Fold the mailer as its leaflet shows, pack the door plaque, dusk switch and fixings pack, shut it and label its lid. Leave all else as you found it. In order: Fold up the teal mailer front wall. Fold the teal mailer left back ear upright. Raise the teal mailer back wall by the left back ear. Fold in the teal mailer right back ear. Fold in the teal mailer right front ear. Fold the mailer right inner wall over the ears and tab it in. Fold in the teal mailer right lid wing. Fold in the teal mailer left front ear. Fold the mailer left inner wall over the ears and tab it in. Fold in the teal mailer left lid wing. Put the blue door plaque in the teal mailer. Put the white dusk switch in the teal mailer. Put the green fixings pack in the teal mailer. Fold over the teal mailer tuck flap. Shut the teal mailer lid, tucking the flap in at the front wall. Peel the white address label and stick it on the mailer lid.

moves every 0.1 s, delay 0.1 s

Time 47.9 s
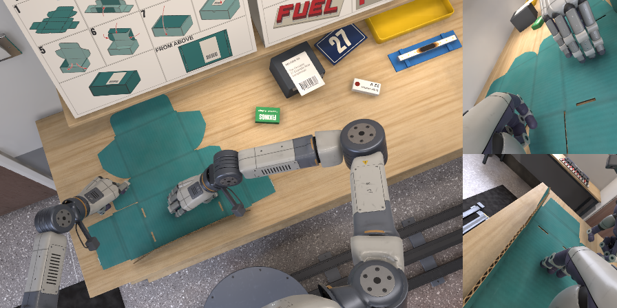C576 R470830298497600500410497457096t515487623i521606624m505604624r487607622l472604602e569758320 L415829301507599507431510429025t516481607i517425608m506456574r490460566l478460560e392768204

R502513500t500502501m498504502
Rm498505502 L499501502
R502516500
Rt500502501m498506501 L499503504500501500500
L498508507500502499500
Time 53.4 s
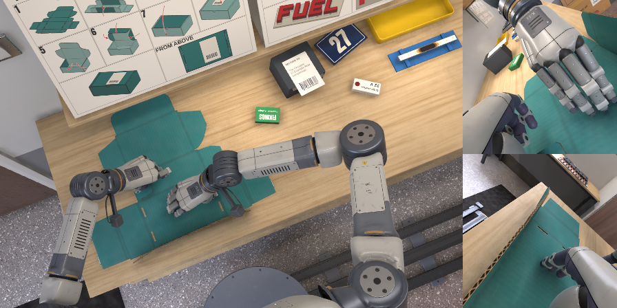C576 R469830298497600500410497457096t515485621i521606624m504609624r487607622l472604602e569758320 L440825313513599507411514456024t519480605i517425608m506456574r490460566l478460560e400769223

R505518501 L478496493499500501500t498501501
R505518501m501482503 L478500493498500502500t498501501
Rt496508502 L480500494495501503500t498500500
L485496496489502502500
Rm501481503 L490493497485503501500
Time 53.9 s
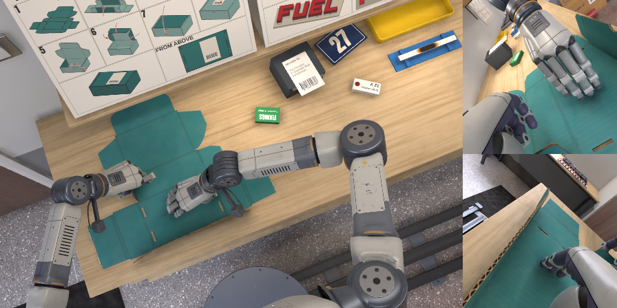C576 R469830298496600500410496457096t515485621i521606624m503608625r487607622l472604602e569758320 L430822308510599504411511456025t517481606i517425608m506456574r490460566l478460560e396766220

L492491498483503500500
L494493499486502500500
L496497500492501500500
hold
Rm502481503
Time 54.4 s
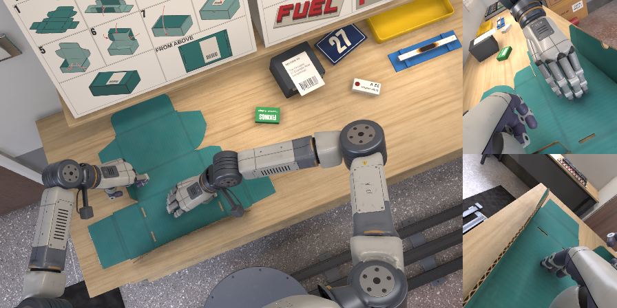C576 R469830298496600500410496457096t514485622i521606624m503607625r487607622l472604602e569758320 L427818305509598482409501458025t516481606i517425608m506456574r490460566l478460560e397761228

Rt497508501
Rm502480503
hold
L498502503
L498502504
L498502504
Rm501479503
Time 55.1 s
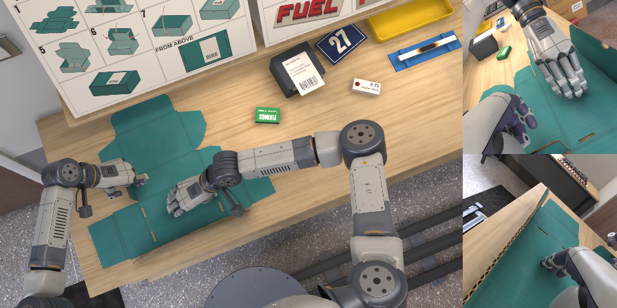C576 R469830298496600500410497457096t515486622i521606624m504608625r487607622l472604602e569758320 L426818306509598481409500458025t516481606i517425608m506456574r490460566l478460560e397761228

Rt497508502m501478502 L499502502
hold
hold
Rt497508502
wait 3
Rt498508501
hold
Rm501479503
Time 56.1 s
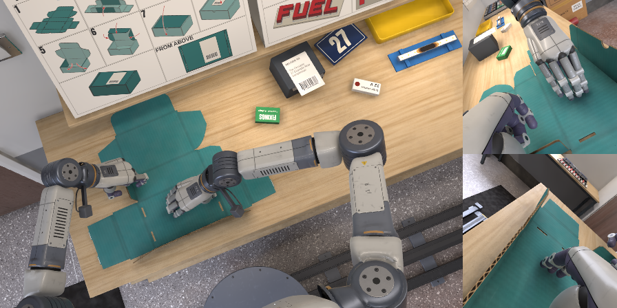C576 R469830298496600500410496457096t514485622i521606624m504607625r487607622l472604602e569758320 L426818306509598482409501458025t516481606i517425608m506456574r490460566l478460560e397761228

hold
Rm501478503
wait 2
Rm501477503
Lt500501502i500499503m500500502
Lt501505509i500492511m500499513r500500503l501501501
Lt502516516i501480516m498485535r499497528l502503515
Rm501476502 Lt500525515i503474513m498453547r497470552l499488540
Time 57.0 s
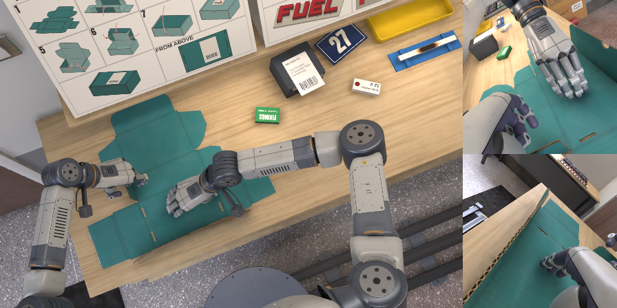C576 R469830298496600500410496457096t514486621i521606624m504607625r487607622l472604602e569758320 L426818306509598481409500458030t517484612i516420615m506457582r490460568l479461561e397761228

Rt498507501 Lt500526508i505479505m498441536r497443550l494455546
Lm500453515r498442528l491434526
Lt498507499i502497499m500477501r500464505l492447503
Lm500492499r500482498l499476494
Rt499507502 Lm500497500r500491498l501493496
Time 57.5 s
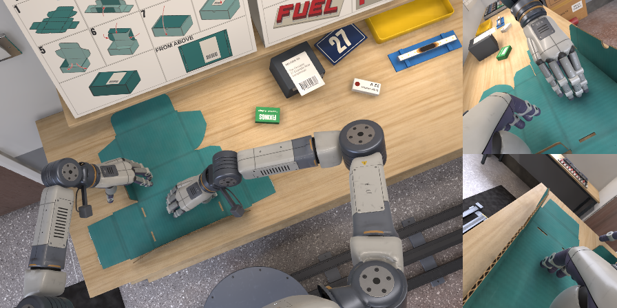C576 R469830298496600500410496457096t515486621i521606624m504607625r487607622l472604602e569758320 L426818306509598481409500458096t516512623i521397625m504396625r487401623l471400605e397761228

Lt499490501i500504500m500507500r500504499l501506503
Lt500484501i500511500m500513500r500511500l500510505
Lt500485501m500512500r500512500l500511504
Rm502477502 Lt500488500i500506499m500513500r500512500l500511502
Lt500487500i500508499m500512500r500512500l500514501
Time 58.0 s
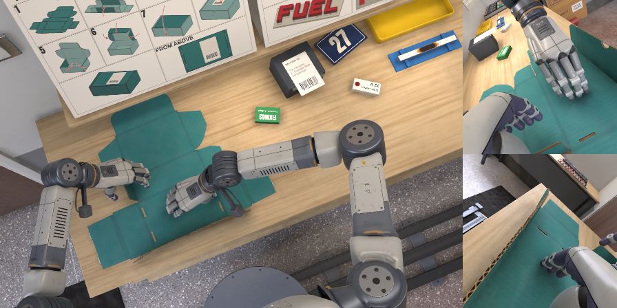C576 R468830298496600500410496457096t515485621i521606624m504606625r487607622l472604602e568758320 L426818306509598482409501458074t515497624i521408626m504407625r487407622l472410609e397761228

Lt500487500i500512500m500512500r500512500l500513500
Rt499507501 Lt500488500i500511500m500512500r500512500l500512500
Lt500490500i500512500m500512500r500512500l500511500
Lt500491500i500512500m500512500r500512500l500505500
Rm501477503 Lt500491500i500512500m500511500r500507500l500504500
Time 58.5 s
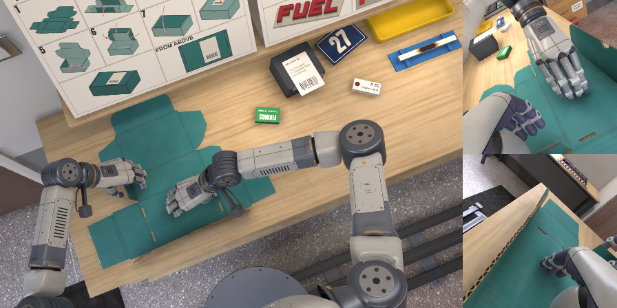C576 R468830298496600500410496457096t515485621i521606624m505606625r487607622l472604602e568758320 L426818306509598481409501458040t515479625i521423626m504426625r487426622l472430609e397761228

Lt500497500i500506500m500505500r500505500
Lt500496500i500505500m500504500r500504500
Lt500497499i500503499m500501500
Rm500477502 Lt501489497i500506498m500503499
Rt498507501 Lt500496499i500502500m500501500
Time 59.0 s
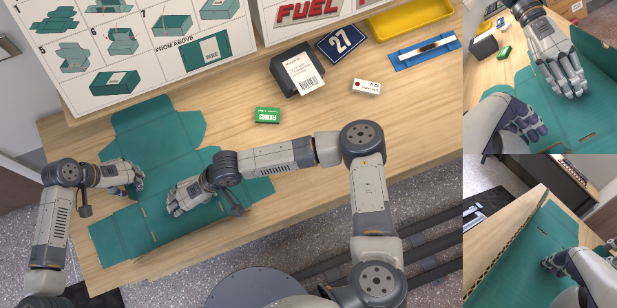C576 R469830298496600500410496457096t515486621i521606624m505606625r487607622l472604602e569758320 L426818306509598481409500458022t515472624i521434625m504434625r487434622l472432609e397761228

L499503502t500492498i500504499m500502499
L499504502500501500500t499505501i500497501m500499500
L500505503i500498501
L500505503t500506502m500499501
L499505503t500503501
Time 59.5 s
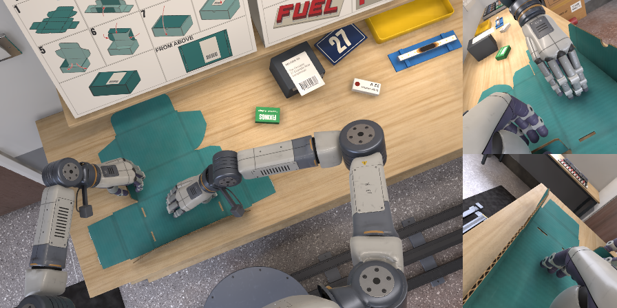C576 R469830298496600500410496457096t515486621i521606624m504606625r487607622l472604602e569758320 L427819306509598482409501459020t515470624i521435625m504435625r487434622l472432609e398762229

L499505502
hold
hold
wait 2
Lt500495500i500506500m500505500r500505500l501505500
Rt499506501
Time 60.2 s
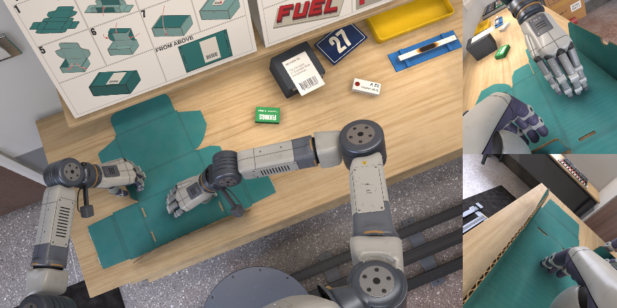C576 R469830298496600500410496457096t515486621i521606624m504606625r487607622l472604602e569758320 L427820306509598482409500459022t515472624i521435626m504435625r487434622l472432609e398762229

Lt500495500i500507500m500505500r500506500l500505500
Lt500496500i500507500m500505500r500506500l500505500
Lt500496500i500507500m500505500r500506500l500505500
Rm501478502 Lt500496500i500507499m500505500r500506500l500505500
Lt500495500i500505499m500506500r500506500l500505500
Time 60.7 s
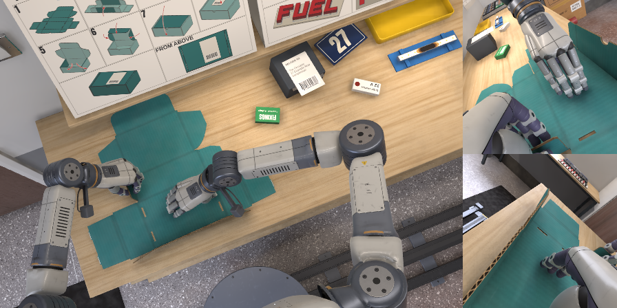C576 R469830298496600500410496457096t515486621i521606624m504606625r487607622l472604602e569758320 L427820306509598482409500459007t515465624i521444626m504443626r487443622l472440609e398762229

Rt500506502 Lt500495500m500506500l500505500
Lt500493498i500504499m500501499r500506500l500508500
Lt502483493i499510496m500502497r501503498
Lt503474487i499515493m501505496r501505498
Lt503473487r501506497
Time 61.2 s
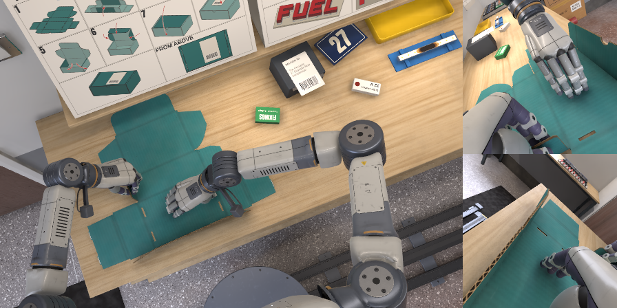C576 R468830298496600500410496457096t515485621i521606624m504605625r487607622l472604602e568758320 L426820306509598482409501459000t515462625i521449626m504447625r487449623l472449609e398762229

Rm501480502 Lt503473488i498516493m501506498r501505498
Lr501505498
L500500500500500501500m500505498
L502499496503500505500
Rm500480503 L505498491506499508500
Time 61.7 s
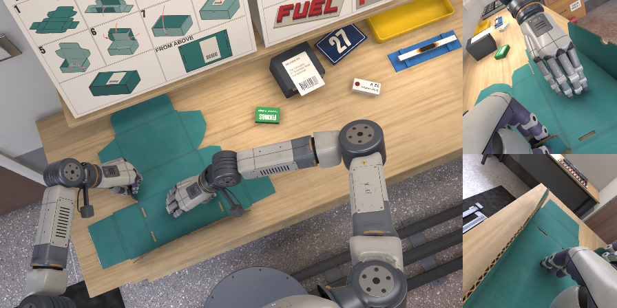C576 R468830298496600500410496457096t515486622i521606624m504605625r487607622l472604602e568758320 L427820306508598482409500459000t516461624i522449626m505448625r487449622l472451609e398762229

L508498488508499509500
Rm500481503 L509499486508499509500
Rt499506501 L509501485507498508500
L509502485507498508500e488496477
Rt500506501 L509505484507498507500
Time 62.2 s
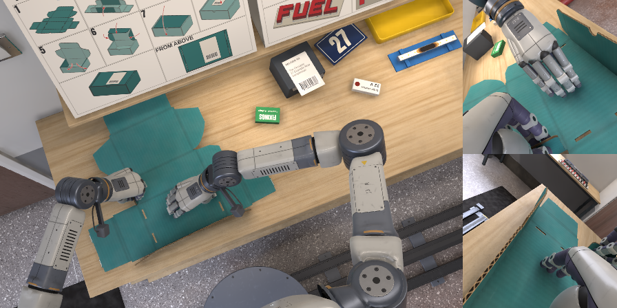C576 R469830298496600500410496456096t514486622i521606624m506606625r487607622l472604602e569758320 L429819301492600497410492457000t515462624i522449626m504449624r487449622l472451609e392762218

Rm498480503 L509507484507498507500
L509510484507497506500t506473487m500504498r501505498
Rm497480502 L508513484507497506500l501501499
Rt501506501 L508516484507498506500
L507518486508498505500i497516492m500503499
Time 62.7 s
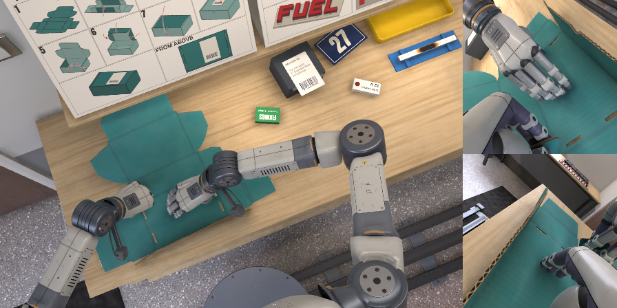C576 R469829297496600500410496456096t514486622i521606624m505607625r487607622l472604602e568758320 L433819295479597512413488452000t513462624i522450625m504449624r487450622l472451609e388761208

L505520488508497504500
L504520490507497504500t507473487l499500500
Rt503506501
L499512498t506473488i496518492
L498509500498500499500
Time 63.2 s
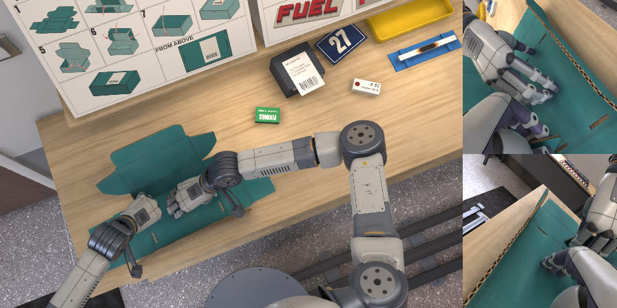C576 R469830297496600500410496456096t513486621i521606624m504606625r487607622l472604602e568758320 L436823291472593524416488447000t515461624i524449626m504449624r488450621l472451609e388764199

Rt504505501
hold
L497509501
Rt504505501m498480502 L497511501
Rt505505501 L496514501
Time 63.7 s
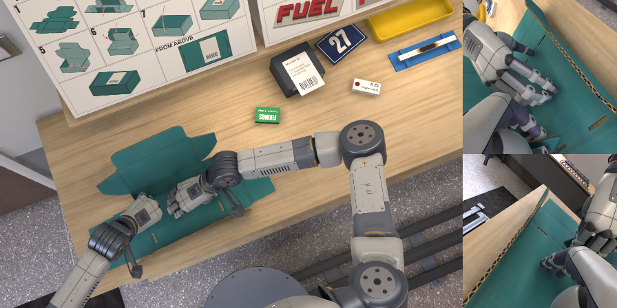C576 R469830297496600500410497456096t514486621i521606624m504606625r487607622l472604602e568758320 L436824291472593524416488448000t514461623i519448626m504449624r488451621l472451609e388764199

L496515501
L495515502
L495515503
R504519503t506505501 L494514504
L493514505496500499500
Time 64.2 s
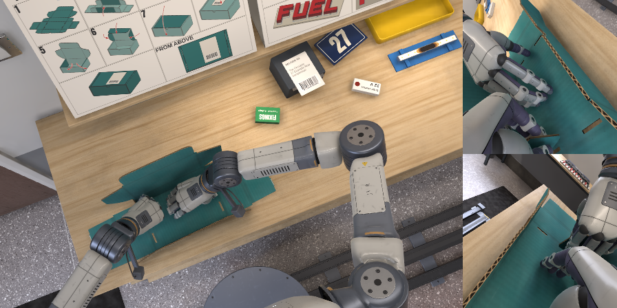C576 R469830297496600500411497455096t514487621i521606624m504606625r487607622l472604602e568758320 L437826290473593524416489448000t517460623i519448626m504449624r488452621l473452608e389765199

L493515505493500498500t502474488i500517492m501505497l499499501
L493515506491499497500
R505520504t507505501 L493516506491499497500
L494517504
Rm500481502 L494518503i494513494l494499501
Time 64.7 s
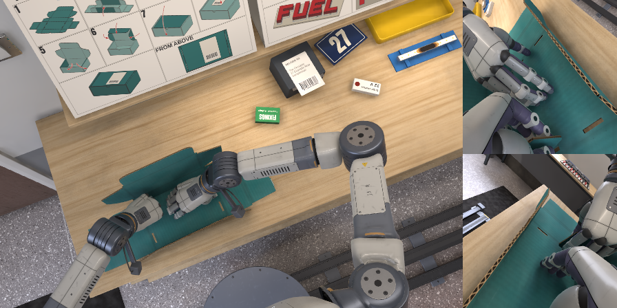C576 R469830297496600501411497455096t514487621i521606624m503606625r487607622l472604602e568759320 L436827290476595517415487449000t518463624i525451625m505451622r488453620l478452608e389765202

hold
hold
Li501515493l495500500
Rt508504502m500481503
hold
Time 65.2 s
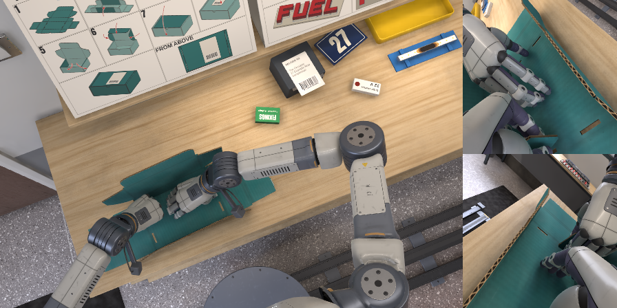C576 R469830297496600501411497455096t514487621i521606624m504606625r487607622l472604602e568759320 L437828290476596517415488449000t515461624i517449625m505450623r488453621l478453608e389765202

R505520504t508504501 L493516505
L493517505
hold
L493518505
Rt508504501
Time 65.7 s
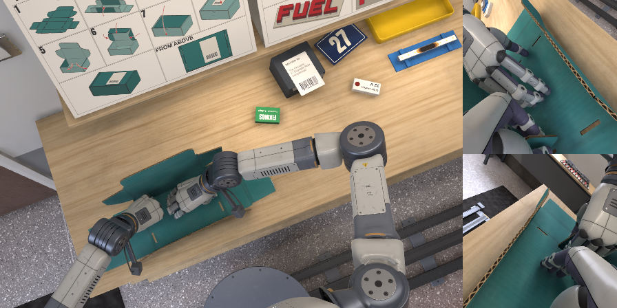C576 R469829297496600501411497455096t515487622i521606624m504606625r487607622l472604602e568759320 L437828290476596517415488449000t515461624i517449625m505450623r488453621l478454607e389765202

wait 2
R505519503 L492518505
R504512503499501497500
R504503504499501498500
R502494504499501499500m501483502
R503488506500501500500t499500501
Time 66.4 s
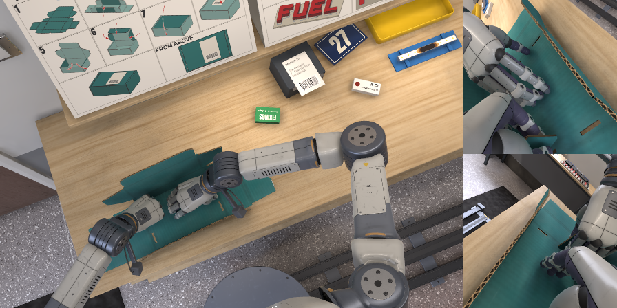C576 R470829297496600500411496455096t521490622i521606624m503599627r487607622l472604602e569758320 L437828290476595518415488449000t515461624i517449625m505450623r488453620l478454607e389765202

R515488513499502502500t494498501m501506499 L495516502
R532494520498503504500t494497500m500515498 L495516500
R543499525497505505500t495498500m500516498e551489491 L495517500
R545501527497505505500e549489488
R544501527496505505500e547490485 L495518500
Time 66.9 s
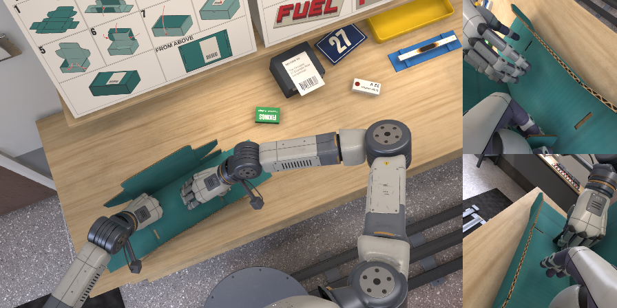C576 R481824303491600499409491459096t516488623i521606624m504602626r487607622l472604602e584754318 L436829291476595517415488449000t515462624i517449625m505451623r488453620l478454608e390765202

R543501527496505505500e544491483
R543501527497505505500
R543501528497505505500
R544501527497505505500
R541500525497505504500
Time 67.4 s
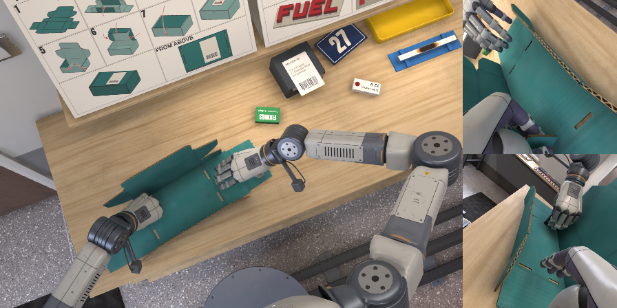C576 R503823315481598495407480468096t515488623i521606624m504606626r487607622l472604602e606750310 L436829291476595518415488449000t515462624i517449625m505451623r488453620l478454608e390765202

R525501517498503502500
R508502509
R498502503499500500500
hold
hold
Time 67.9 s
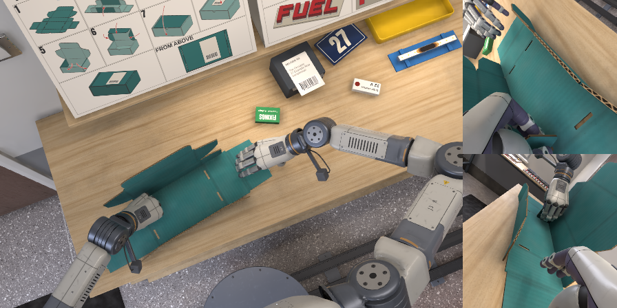C576 R515823322476597493407475473096t515488623i521606624m504606626r487607622l472604602e614748304 L436829291476595518415488449000t515462624i517449625m505451623r488453620l478454608e390765202

hold
hold
R498503503
R497503504
R496503505
R496503504
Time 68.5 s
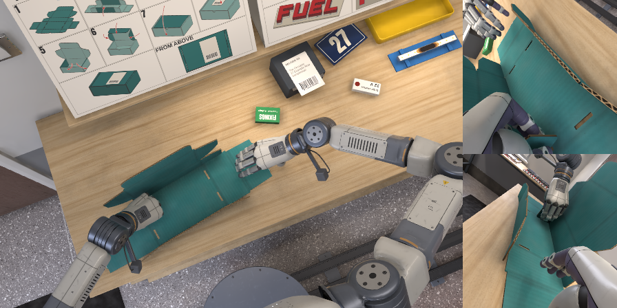C576 R515823322476597493407475473096t515488623i521606624m504606626r487607622l472604602e614748304 L436829291476595518415488449000t515462624i517449625m505451623r488453620l478454608e390765202

hold
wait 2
Rt504502501i500502499m500501499
Rt530521502i501510496m500508499r500502499
Rt555551491i503526485m500520496r499512496l498503498
Rt555579471i505533477m500537484r497520491l494509493
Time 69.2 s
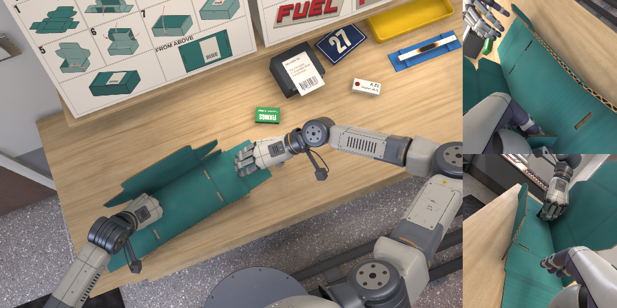C576 R514823322476597493407475473096t523492624i521607624m504608625r487607621l472604602e613748304 L436829291476595518415488449000t515462624i517449625m505451623r488453620l478454608e390765202

Rt522589454i505528477m501536480r496532480l490515487
Rt487571459m501521486r496525482l490518483
Rt477541475m500509492l493512488
Rt490513492i500503497m500504496r499501499l498503497
Rt496498504i501495505m500483512r500492507l499500500
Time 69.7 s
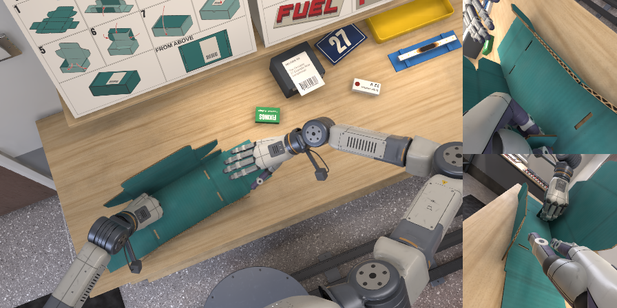C576 R514823322476597493407475473030t563599577i526640602m504648606r483642601l461621587e613748304 L436829291476595518415488449000t515462624i517449625m505451623r488453620l478454608e390765202

Rt493489513i502485512m500426518r503450521l502478515
Rt484484516i502475518m501393484r506407498l510437512
Rt475482513i502483512m501414447r507409458l517419481
Rt480488507i501489506m501461446r505447440l514441454
Rt489495500i500491504r502486459l509478455
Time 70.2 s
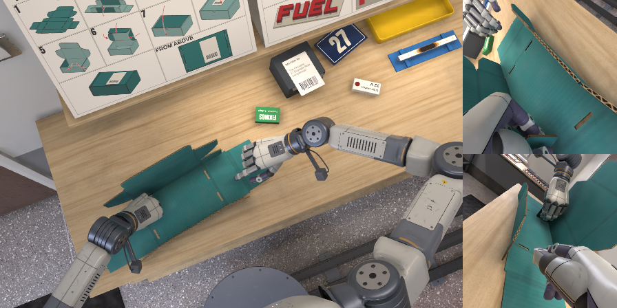C576 R514823322476597493407475473000t544586592i529619617m505545596r488550603l469559600e613748304 L436829291476595518415488449000t515462624i517449625m505451623r488453620l478454608e390765202

Rt496497501i500494503m500500493r500499486
Rt500497502i500495502m500501494r500500494l500501493
Rt500497501r500501496 L495518500495499499500
L495518500493499498500
L495518500492499497500
